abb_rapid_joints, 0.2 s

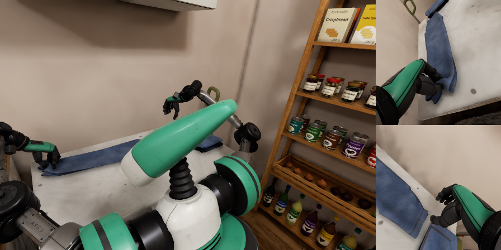R joints 129 67 -70 102 -97 81 -155, 602 -289 1032, 17 1 -98, 97 17 17, 46, tips 14 16 124, 21 77 126, 4 78 126, -12 78 122, -27 80 109. L joints 118 32 -80 34 121 -96 -78, 690 259 877, 0 -5 -100, -7 100 -5, 4, tips 14 -35 125, 22 -54 126, 4 -54 126, -13 -47 122, -28 -49 109. Torso joints 81. Base. Camera -138 250 1420, 67 -60 -44, -64 -76 8
T_ROB_R: MoveAbsJ [128.7,67.0,-70.4,101.6,-96.9,81.2,-154.8], vmax, fine, tool0;
T_ROB_R: g_MoveTo 45.7;
T_ROB_R: Set_thumb [14.4,16.4,124.4];
T_ROB_R: Set_index [21.1,76.7,125.7];
T_ROB_R: Set_middle [4.1,77.5,125.5];
T_ROB_R: Set_ring [-12.1,77.6,122.0];
T_ROB_R: Set_little [-27.4,79.9,109.2];
T_ROB_L: MoveAbsJ [117.6,32.2,-80.0,34.1,121.5,-95.6,-78.2], vmax, fine, tool0;
T_ROB_L: g_MoveTo 3.9;
T_ROB_L: Set_thumb [13.6,-35.0,125.1];
T_ROB_L: Set_index [21.6,-54.0,126.5];
T_ROB_L: Set_middle [4.4,-53.7,125.8];
T_ROB_L: Set_ring [-12.7,-47.2,122.2];
T_ROB_L: Set_little [-27.6,-48.8,109.3];
Set_torso [81.4];
Set_base [0.0,0.0,0.0];

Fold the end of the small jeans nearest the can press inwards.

T_ROB_R: MoveAbsJ [128.7,67.0,-70.5,101.6,-96.9,81.1,-154.8], vmax, fine, tool0;
T_ROB_R: g_MoveTo 46.1;
T_ROB_R: Set_thumb [14.6,16.2,124.5];
T_ROB_R: Set_index [21.1,76.9,125.8];
T_ROB_R: Set_middle [4.2,77.2,125.8];
T_ROB_R: Set_ring [-12.2,77.4,122.0];
T_ROB_R: Set_little [-27.3,79.5,109.2];
T_ROB_L: MoveAbsJ [119.0,31.6,-80.0,34.3,120.5,-96.3,-76.8], vmax, fine, tool0;
T_ROB_L: g_MoveTo 0.0;
T_ROB_L: Set_thumb [16.1,-50.1,120.4];
T_ROB_L: Set_index [20.5,-44.7,123.3];
T_ROB_L: Set_middle [4.6,-48.7,123.6];
T_ROB_L: Set_ring [-12.6,-46.7,122.0];
T_ROB_L: Set_little [-27.7,-49.5,109.3];
Set_base [-0.1,0.0,0.0];
